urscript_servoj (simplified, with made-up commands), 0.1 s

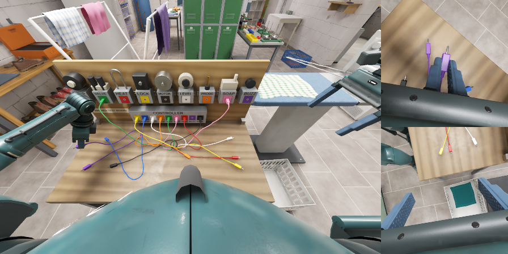R joints 95 85 -82 97 118 -98 -73, 380 -403 315, -3 43 -90, 100 1 -2, 110. L joints 42 59 -48 95 48 -113 139, 409 465 123, -21 45 -87, 89 45 2, 12. Torso joints 452. Base. Head 0 49. Camera 107 0 577, 66 0 -75, 0 -100 0
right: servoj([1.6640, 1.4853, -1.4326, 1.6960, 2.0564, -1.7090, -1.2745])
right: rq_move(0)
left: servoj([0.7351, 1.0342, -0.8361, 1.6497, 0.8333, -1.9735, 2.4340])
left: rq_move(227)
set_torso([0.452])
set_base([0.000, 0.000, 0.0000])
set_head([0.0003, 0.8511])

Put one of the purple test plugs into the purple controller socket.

right: servoj([1.6621, 1.4861, -1.4341, 1.6964, 2.0559, -1.7060, -1.2765])
left: servoj([0.8296, 0.9947, -0.9556, 1.7259, 0.8449, -1.9927, 2.4197])
left: rq_move(255)
set_torso([0.453])
set_base([0.000, 0.000, -0.0002])
